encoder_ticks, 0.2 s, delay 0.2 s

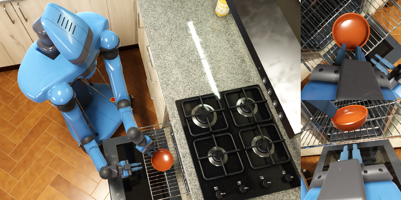R joints 25 16 105 62 -90 -56, 598 -244 554, 60 69 -40, 76 -66 0, 14. L joints -41 49 82 -25 -104 20, 629 -142 632, 56 5 -83, -12 -98 -14, 30. Torso joints 187. Camera 853 -567 2338, -22 38 -90, 85 53 2
2337,2225,3246,2755,1029,1412,14,1582,2601,2979,1768,867,2275,30,187

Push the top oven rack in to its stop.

2272,2252,3205,2717,1089,1430,14,1549,2464,3206,1572,811,2312,30,187
